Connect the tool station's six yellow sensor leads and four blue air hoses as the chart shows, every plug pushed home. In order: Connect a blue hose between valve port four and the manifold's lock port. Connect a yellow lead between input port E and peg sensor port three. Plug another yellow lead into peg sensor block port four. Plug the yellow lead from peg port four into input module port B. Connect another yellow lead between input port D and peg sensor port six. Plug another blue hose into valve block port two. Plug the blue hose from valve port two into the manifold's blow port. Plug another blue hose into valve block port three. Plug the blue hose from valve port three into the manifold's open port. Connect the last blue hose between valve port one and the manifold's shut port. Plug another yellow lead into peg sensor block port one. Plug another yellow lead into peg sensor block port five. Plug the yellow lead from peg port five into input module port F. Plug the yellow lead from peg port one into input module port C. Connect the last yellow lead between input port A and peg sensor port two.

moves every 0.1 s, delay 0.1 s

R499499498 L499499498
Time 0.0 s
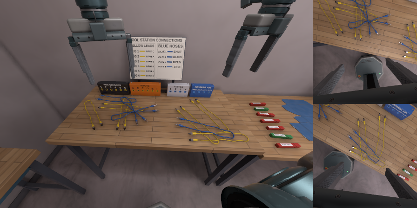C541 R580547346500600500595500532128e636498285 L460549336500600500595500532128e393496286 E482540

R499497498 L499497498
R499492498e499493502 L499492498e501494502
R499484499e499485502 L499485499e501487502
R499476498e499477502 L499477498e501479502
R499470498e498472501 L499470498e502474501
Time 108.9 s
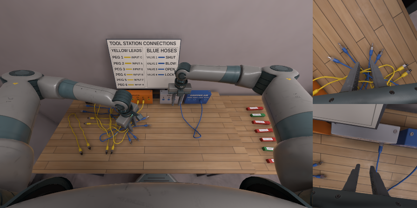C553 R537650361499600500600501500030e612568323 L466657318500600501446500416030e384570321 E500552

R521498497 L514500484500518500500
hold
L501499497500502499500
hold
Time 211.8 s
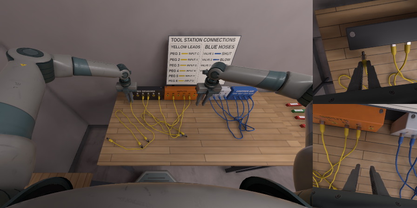C553 R573649360500600500600500500030e636565305 L450662378500600501600500500012e393555328 E500552

hold
L502499501499500500500
L503499504
L503499508498500500500
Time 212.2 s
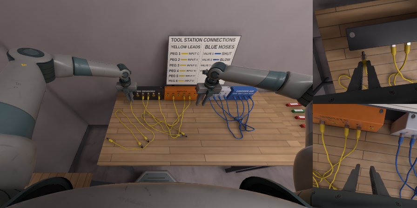C553 R574649360500600500600500500030e636565305 L451662379500600500600500500012e394555328 E500552

L502499511
L500499513
L500499512
L499499508501500500500
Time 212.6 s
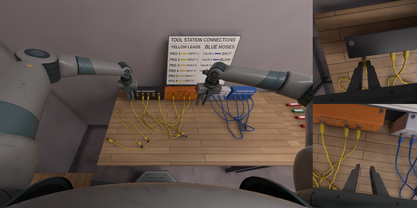C553 R573649360500600500600500500030e636565305 L451663382500600498600500500012e397556330 E500552

hold
hold
hold
L499499506
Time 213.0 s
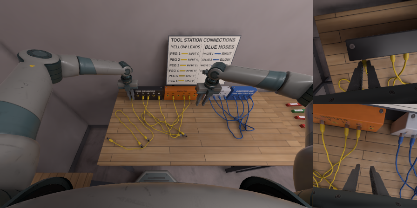C553 R573649360500600500600500500030e636565305 L451663383500600498600500500012e398557330 E500552

L499499509
L500499512
L500499514
hold
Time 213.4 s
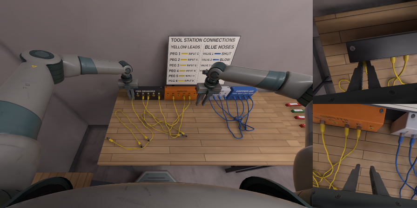C553 R573649361500600500600500500030e636565306 L451662385500600497600500500012e399558331 E500552

hold
L499499504
L499499499
L499499498
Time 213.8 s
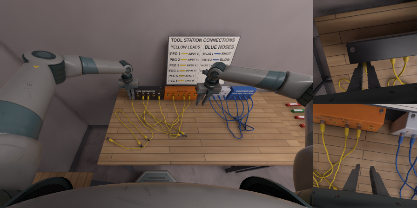C553 R573649361500600500600500500030e636565306 L451662385500600497600500500012e399558331 E500552

hold
hold
hold
hold
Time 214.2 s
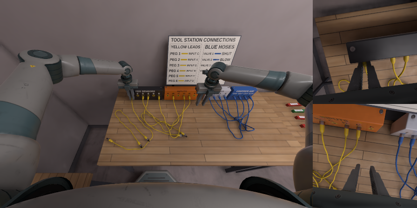C553 R574649360500600500600500500030e636565305 L451662384500600499600500500012e398557330 E500552

hold
hold
hold
hold
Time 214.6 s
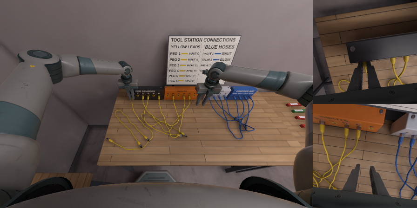C553 R573649360500600500600500500030e636564305 L451662384500600499600500500012e398557330 E500552

hold
hold
hold
hold
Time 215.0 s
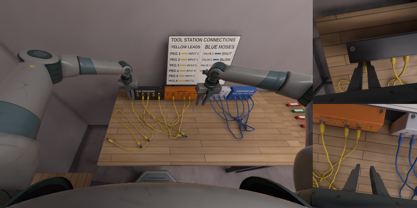C553 R573649360500600500600500500030e636564305 L451663384500600499600500500012e398557330 E500552

hold
hold
hold
hold
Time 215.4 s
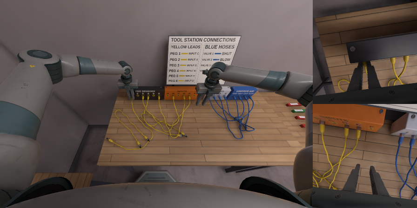C553 R573649360500600500600500500030e636564305 L451663384500600499600500500012e398557330 E500552

hold
hold
hold
hold
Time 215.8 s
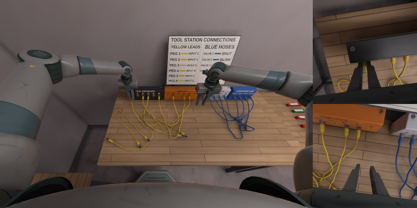C553 R573649360500600500600500500030e636564305 L451663384500600499600500500012e398557330 E500552

hold
hold
hold
hold
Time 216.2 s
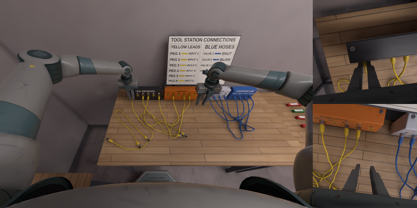C553 R573649360500600500600500500030e636564305 L451663384500600499600500500012e398557330 E500552

hold
hold
hold
hold
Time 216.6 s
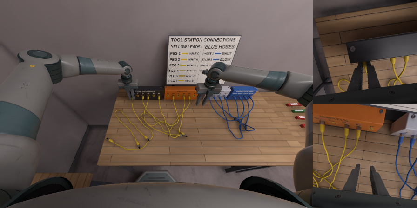C553 R573649360500600500600500500030e636564305 L451663384500600499600500500012e398557330 E500552

hold
hold
hold
hold
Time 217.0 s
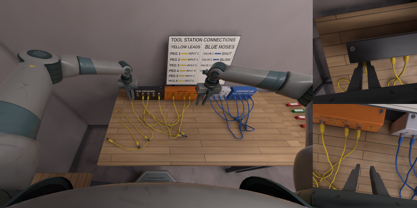C553 R573649360500600500600500500030e636564305 L451663384500600499600500500012e398557330 E500552

hold
hold
hold
hold
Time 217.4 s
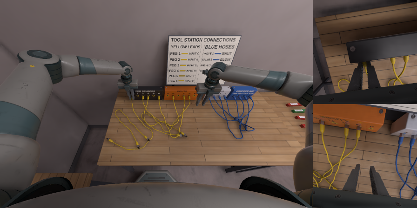C553 R573649360500600500600500500030e636564305 L451663384500600499600500500012e398557330 E500552

hold
hold
hold
hold
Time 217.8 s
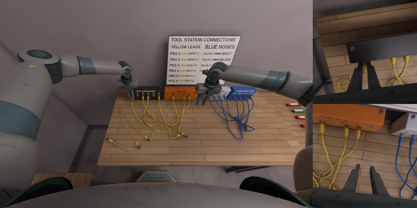C553 R573649360500600500600500500030e636564305 L451663384500600499600500500012e398557330 E500552

hold
hold
hold
hold
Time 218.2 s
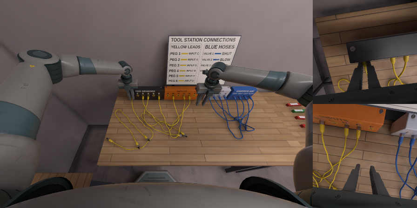C553 R573649360500600500600500500030e636564305 L451663384500600499600500500012e398557330 E500552

hold
hold
L500499498500500500518
Le504499501
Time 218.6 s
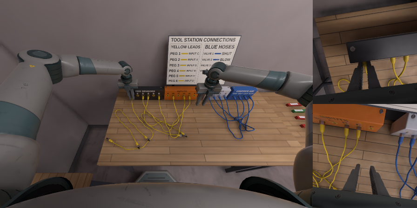C553 R573649360500600500600500500030e636565305 L451662384500600499600500500027e398557330 E500552

hold
L499499499
hold
R499499499500499500500 L499491492
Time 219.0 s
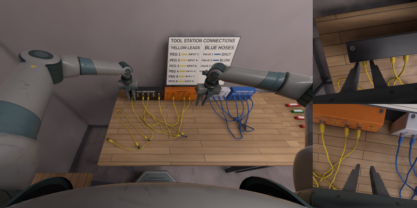C553 R573650360500600500600500500030e636565305 L451664384500600499600500500030e398557330 E500552

R498499498500496500500 L499480481501500500500
R495499493500483500500 L499472474
R490500488500466500500 L499470471
R485501483500452500500 L499477476
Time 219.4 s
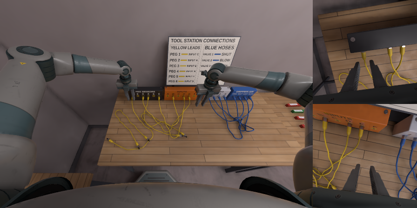C553 R572650359500600500599500517030e636565305 L451656377500600500600500500030e392552328 E500552

R483503481500444500500 L500485485500500500500
R482503481500440500500e495497506 L500493493
R482503481500439500500 L500496496e502497501
R482502480500439500500
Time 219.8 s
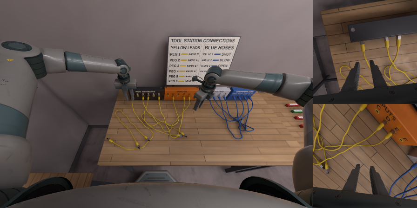C553 R566651353500600500567500575030e635564306 L451653374500600500600500500030e390549326 E500552

R482502479500439500500 L500497496
R482502479500439500500 L500497496
R482503480500438500500 L500497496
R482503480500438500500e491498509 L499497496
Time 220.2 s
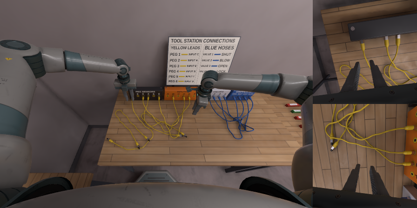C553 R561653346500600500502500600030e633564308 L451652373500600500600500500030e390548326 E500552

R482503480500439500500e490496510
R482502480500439500500 L499497497
R482502480500439500500 L500497497
R482502480500438500500 L500497496
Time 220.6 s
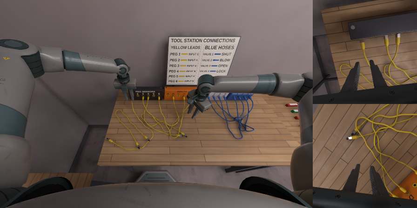C553 R555653340501600500436500577030e631563311 L451651372500600500600500500030e390547326 E500552

R482502479500438500500
R482502480500439500500e488496511 L500497497
R482502480499439500500e487495512 L500497497
R482503480499439500500e485494513 L500497496
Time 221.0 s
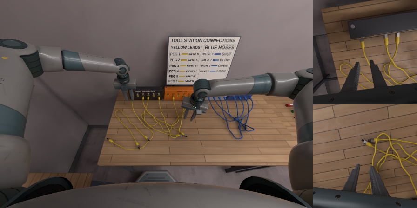C553 R549654334500600501401500515030e627562314 L452651372500600500600500500030e389547326 E500552

R482503480499439500500e485494513 L499497496
R482503479500438500500 L499497496
R482502480500438500500
R482502480500439500500 L500498497
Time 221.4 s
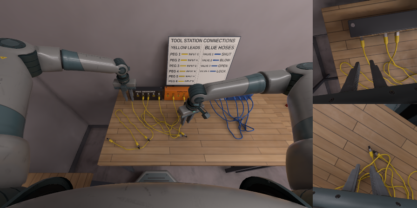C553 R543656327501600501416501446030e622560318 L451650371500600500600500500030e389546325 E500552

R483503480499440500500 L500498496
R484502482499447500500 L500497496
R487502485500456500500
R492500490500471500500
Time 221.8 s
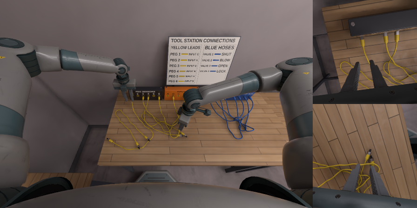C553 R538657321501600500464501407030e616558323 L451650370500600500600500500030e388546325 E500552

R496500494
R499499497500494501500
hold
hold
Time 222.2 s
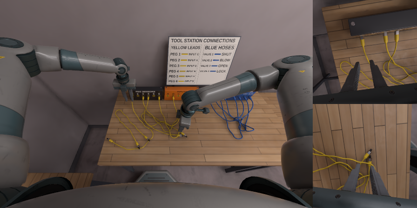C553 R537657320500600500477501403030e615558323 L451650370500600500600500500030e388546325 E500552

hold
R495511494500496500500
R491524490499492500500
R490535488499490500500
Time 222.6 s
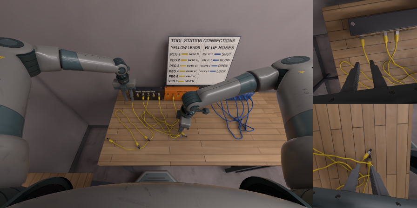C553 R535660319500600500481500402030e613560324 L451649370500600500600500500030e388546325 E500552

R492539490500492500500
R495536493501495500500
R497530496
R499519497
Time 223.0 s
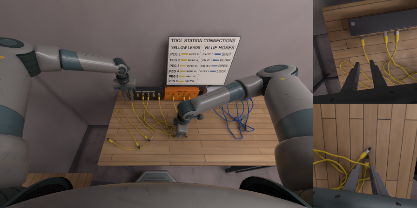C553 R533672316500600500488500401030e609569325 L451650370500600500600500500030e388546325 E500552

hold
R500507498
hold
R501505499499500500500
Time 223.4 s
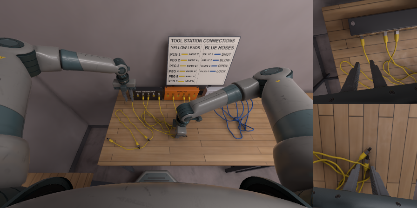C553 R533674317500600501488501401030e609570325 L451650370500600500600500500030e388546326 E500552

hold
hold
hold
R501504498500500500490
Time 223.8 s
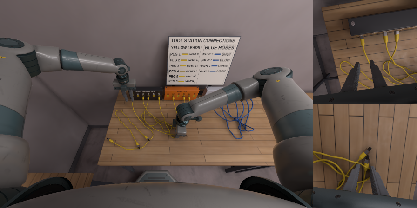C553 R533674317500600500489500401030e609570325 L452650370500600500600500500030e388546326 E500552

R501504498500500500490
R501504498500500500490
R500503497500501501490
R500503496499501501490
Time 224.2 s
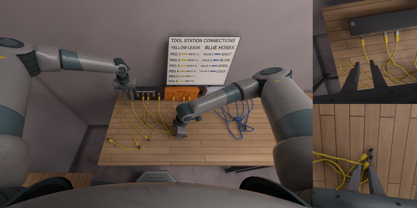C553 R533674317501600501489501401018e609570325 L451650370500600500600500500030e388546325 E500552

R500503496499501500491
R500504495499500500492
R500506494498500501493
R500507492497500501494
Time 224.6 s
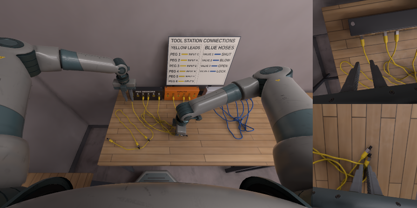C553 R533673318501600501489502401005e608569325 L451650370500600500600500500030e388546325 E500552

hold
hold
hold
hold
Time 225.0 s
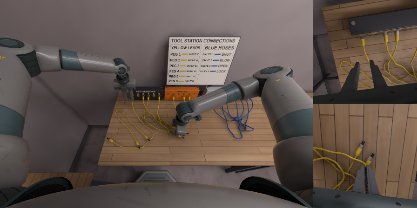C553 R533673317501600499489500401005e609570326 L452650370500600500600500500030e389546326 E500552

R503508499501500501519
hold
hold
hold
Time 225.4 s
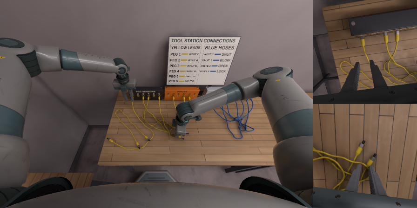C553 R533673317500600500489500401024e609570325 L452650370500600500600500500030e389546326 E500552

R505509498
R507514498500501500500
R508516498
hold
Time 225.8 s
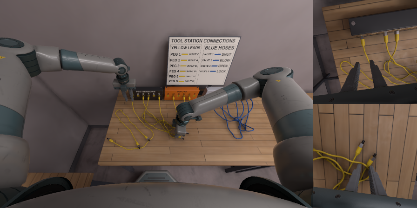C553 R532673317499600500488499401024e610570326 L452650370500600500600500500030e389546326 E500552

hold
L503500500500500500500
L503499500
hold
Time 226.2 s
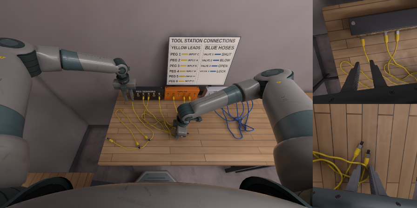C553 R533675316498600499488498401024e610571324 L452650370500600500600500500030e389546326 E500552

hold
hold
R505494501501500498506
R506478501501501498500
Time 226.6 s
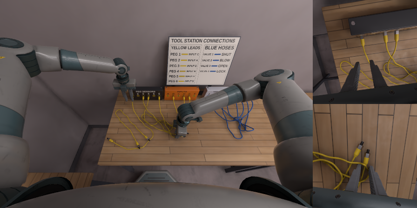C553 R533675317498600499488499401026e611571324 L452649370500600500600500500030e389546326 E500552

R507458499501507499500
R508443496501516499500
R515454492501530499500
R519475490500541499500
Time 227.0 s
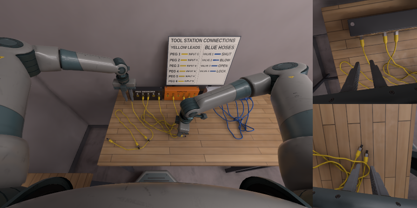C553 R536660316499600500472500404030e615562323 L452649370500600500600500500030e388546325 E500552

R520494490499542500500
R517502493499535500500
R511503495500522500500
hold
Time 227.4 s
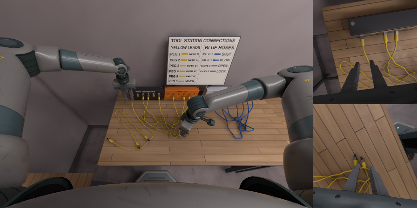C553 R542659313499600500436499424030e622565317 L451649370500600500600500500030e388546325 E500552

hold
hold
hold
hold
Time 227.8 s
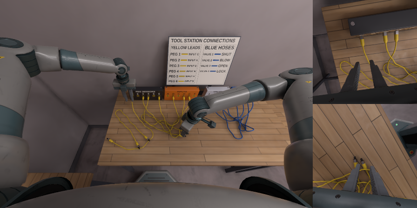C553 R542659313499600500433500426030e623565317 L452649370500600500600500500030e388546325 E500552

R504508511500492499500e499497502
R507517522500484499500e496497503
R509528529500479499500
R508534527500480500500
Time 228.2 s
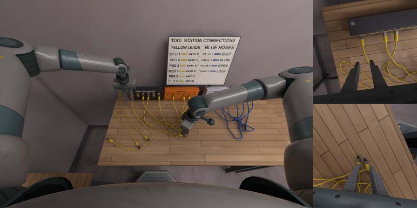C553 R544664319500600500444500417030e622564318 L452649370500600500600500500030e388546325 E500552

R505535518500486500500
R503532509
R501521502
hold
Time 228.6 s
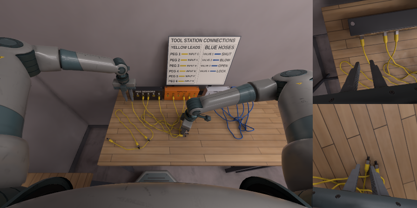C553 R545675324500600499455499411030e620569318 L452649370500600500600500500030e388546325 E500552

R500503499
hold
hold
hold
R500499499500500500470
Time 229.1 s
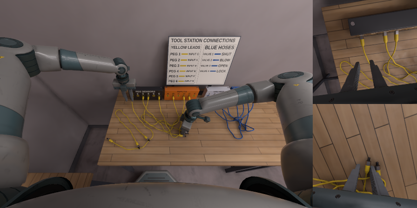C553 R545676324500600500455500411030e620570318 L451649370500600500600500500030e388546325 E500552

hold
hold
hold
R500491499
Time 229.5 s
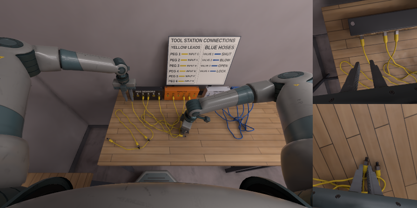C553 R545676324500600500455500411012e620570318 L452649370500600500600500500030e388546325 E500552

R500476499500501500500
R499456499500505500500
R498438500499511499500
R496428500498521498500
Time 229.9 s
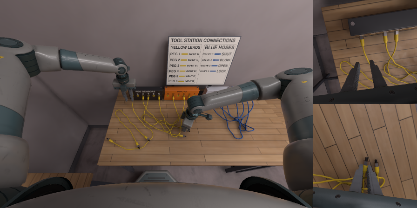C553 R545664324500600500450500413012e622563318 L452649370500600500600500500030e388546325 E500552

R495425500497533497500
R493430500496544496500e496459504 Le501502501
R492437501496550496500e495463504
R491444501495553496500e494467503 Le502500502
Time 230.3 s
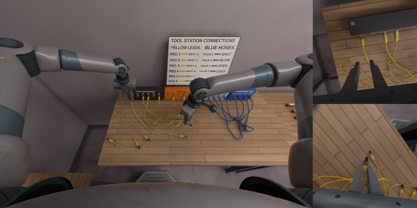C553 R543641324502600496418499443012e622549318 L452650370500600500600500500030e388547325 E500552

R491448501494554497500e495472501
R490448501494555498500e499472498
R490448501494555499500e502473495
R490449500495554500500e505474492
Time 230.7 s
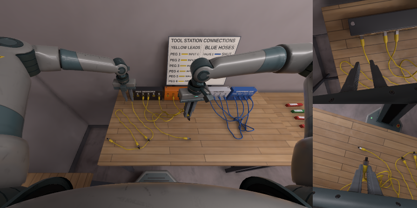C553 R540623325500599488400500503012e622539318 L452649370500600500600500500030e388546325 E500552

R489448501495554501500e509474489 L500499499
R488449502495554502500e508474488
R488449503495554503500e509473486
R488449504495554504500e512473483
